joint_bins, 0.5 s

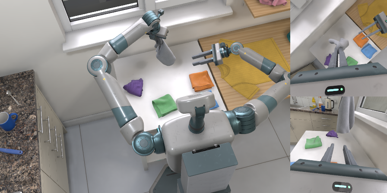R joints 54 60 -55 105 -54 47 -58, 614 -182 955, 21 90 -37, 97 -23 0, 40. L joints 110 21 -81 89 -82 92 35, 653 19 1151, 25 -18 -95, -58 -82 0, 6. Torso joints 635. Base. Camera -530 254 2536, 52 -5 -85, -22 -97 -8

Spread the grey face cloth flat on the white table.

128 128 128 128 128 128 128 79 128 128 128 128 128 128 128 11 128 128 128 128
